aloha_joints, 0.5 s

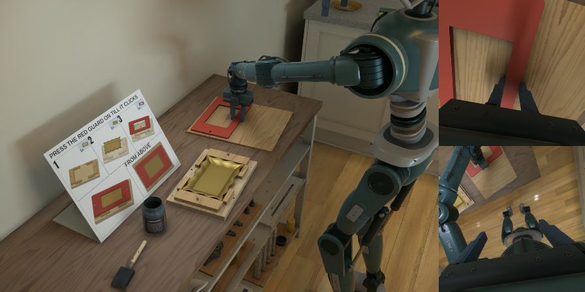R joints 134 13 -84 96 -45 98 -91, 288 18 500, 0 0 -100, 0 -100 0, 110. L joints 74 14 -103 47 90 -67 -36, 577 139 21, -1 0 -100, -95 -32 0, 30. Torso joints 481. Base. Camera -407 1378 999, 54 -62 -58, -75 -66 0
[1.290, 0.238, -1.805, 0.828, 1.566, -1.173, -0.624, 0.27, 2.332, 0.219, -1.469, 1.680, -0.794, 1.719, -1.580, 1.00, 0.481, 0.000, 0.000, 0.000]

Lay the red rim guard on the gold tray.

[1.326, 0.270, -1.797, 0.904, 1.560, -1.204, -0.597, 0.00, 2.333, 0.219, -1.468, 1.682, -0.793, 1.718, -1.578, 1.00, 0.481, 0.000, 0.000, 0.000]
